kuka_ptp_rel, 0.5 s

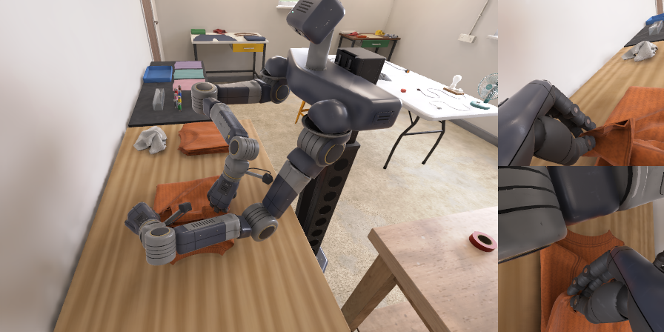R joints -18 90 -97 85 67 -83 51, 349 156 897, 0 -41 -91, 65 70 -31, 0, tips 15 42 124, 25 52 126, 5 51 127, -13 47 121, -28 49 110. L joints 15 40 4 65 63 -91 -51, 585 156 897, 0 -56 -83, -64 64 -43, 0, tips 16 -33 125, 25 -47 125, 4 -49 126, -12 -47 122, -28 -49 109. Torso joints 538. Base. Camera 411 699 1507, -20 -76 -62, -97 22 4

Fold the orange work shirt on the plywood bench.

R: PTP_REL {A1 -4.47, A2 -2.22, A3 -1.25, A4 -6.56, A5 -0.43, A6 0.15, A7 -2.00}
L: PTP_REL {A1 0.86, A2 -0.74, A3 1.49, A4 -4.34, A5 2.51, A6 0.44, A7 -4.37}
L: GRIP(0.0)
